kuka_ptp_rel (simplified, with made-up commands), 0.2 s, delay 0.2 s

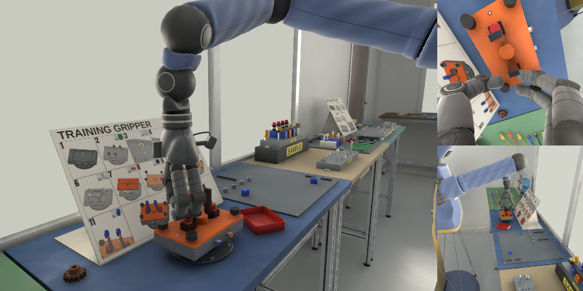R joints 111 -2 -107 104 -68 16 44, 597 229 91, 0 0 -100, -88 47 0, 20, tips 0 -22 158, 15 20 160, -15 21 160. Torso joints 663. Base. Camera 185 646 342, 59 -79 -19, -80 -60 -1

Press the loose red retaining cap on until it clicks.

PTP_REL {A1 -0.40, A2 -0.07, A3 -0.28, A4 -0.11, A5 0.15, A6 -0.40, A7 -0.09}
GRIP(20.1)
